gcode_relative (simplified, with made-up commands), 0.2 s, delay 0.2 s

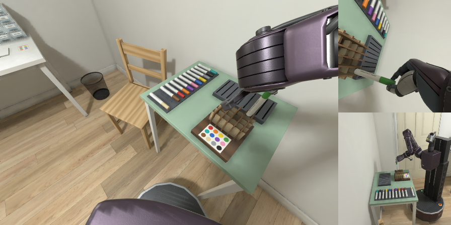R 426 -162 206, 20 -76 -62, 97 24 2, 4, tips 14 27 105, 15 50 105, 5 38 53, -9 36 47, -18 35 43. Base. Camera 122 20 410, 59 17 -79, 28 -96 0

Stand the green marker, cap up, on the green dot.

G91 G1 X-0.5 Y0.3 Z-4.9 A0.0 B0.0 C0.0 S0.0
